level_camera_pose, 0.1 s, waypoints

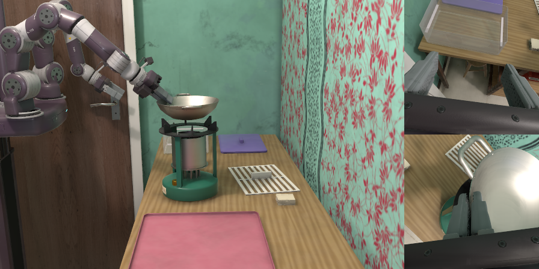R -129 277 1667, 70 66 26, 68 -52 -51, 8. L -397 332 2218, 81 58 7, 5 5 -100, 94. Base. Camera 602, -1 24 97, 100 2 0
R468569667570566526568448449008 L401583805581558507505505400094 B500500500

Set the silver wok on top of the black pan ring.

R467571667570566527567451444000 L401583804581558507505505400094
